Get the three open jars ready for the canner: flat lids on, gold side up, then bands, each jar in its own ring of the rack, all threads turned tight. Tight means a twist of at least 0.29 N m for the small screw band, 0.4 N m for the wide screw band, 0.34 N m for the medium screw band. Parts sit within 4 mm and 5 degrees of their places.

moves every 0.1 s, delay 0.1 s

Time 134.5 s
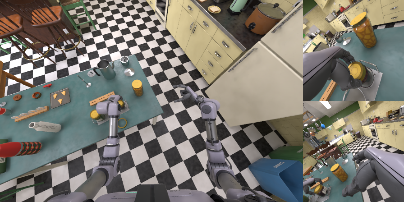C568 R540650322412547504505500600090t515494624i525599625m505599625r489540566l473538559e582645214 L434693321499600500488499401053t515487624i524418625m505419625r488457556l472460551e445648218

L499503500
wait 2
L500501500t504464490i499519497m500518495
Lt501487499i500507500m500506499
Lt500501500i500499500m500500501
Lm500499500
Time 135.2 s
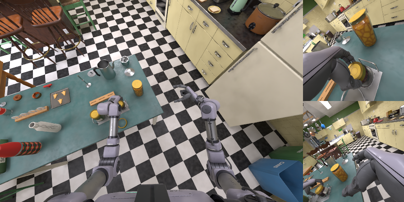C568 R540650322412547504505500600090t515494624i525599625m505599625r489540566l473538559e582645214 L433695321499600500488500401055t515489624i524418625m505419626r488457556l472460551e445648218

Li500499500
L501500499t500499500i500499500m500499500
L501491500t500501500i500497500m500497500
L501482497501500500500t500505500i501493500m500493500r500501503l500501502
L502475484506503500500t501509499i501491500m500491499r500502506l500501504
L503475466510507500500t500509499i501490500m500490499r500503507l500501504
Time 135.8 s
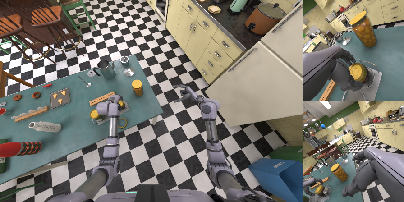C568 R540650322412547504505500600090t515494624i525599625m505599625r489540566l473538559e582645214 L434692320499600500488500401063t515492624i524413625m505414626r488458556l472460551e445648218

L505486448510509501500t500508500i501491500m500491500r500501506l500501505
L506500441507510501500t500508500m500490500r500500504l500501504
L506517441502510500500t500508500i501492499m500490500l500501504
L503529447496509500500t500508500
L501537462492508500500r500500501
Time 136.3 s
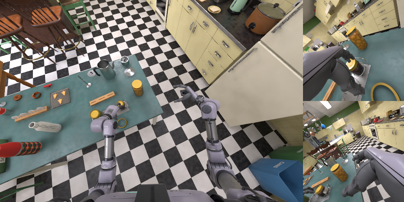C568 R540650322412547504505500600090t515494624i525599625m505599625r489540566l473538559e582645215 L436688297498599513474512404093t515506624i526398625m505397625r489460565l473462558e443648189

L500538476490507499500
L499530489492504499500m500501500
L498521495495502499500
L499511499i500501500
Li500502501
